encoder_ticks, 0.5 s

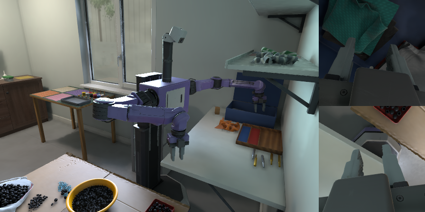R joints 146 80 34 131 -53 -101 111, 380 -306 111, 0 0 -100, -54 -84 0, 33. L joints 100 81 77 57 -62 -93 -55, 467 719 104, 15 12 -98, -83 -52 -19, 51. Torso joints 692. Base. Camera 842 -967 651, -62 71 -33, 75 67 2
3714,2954,2431,3540,1450,899,3306,33,3189,2970,2928,2692,1342,989,1426,51,692,0,0,2048

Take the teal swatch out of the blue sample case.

3725,2952,2421,3540,1451,902,3304,33,3112,2964,2992,2664,1342,1032,1164,47,692,0,0,2048
